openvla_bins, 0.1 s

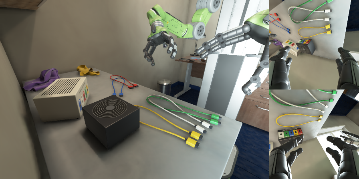R 105 -132 499, 0 91 -41, 81 -24 -53, 70, tips 18 -43 147, 18 43 146, -18 42 146, -18 -42 146. L 227 -56 315, -59 67 44, 39 72 -58, 126, tips 18 74 147, 18 -74 147, -18 -74 147, -18 74 147. Base. Camera 325, -2 -91 -41

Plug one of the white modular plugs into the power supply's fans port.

127 128 128 128 128 128 142 128 128 128 128 128 128 128 128 128 128 128 128 127 128 128 128 128 128 255 128 128 128 128 128 128 128 128 128 128 128 128 140 109 130
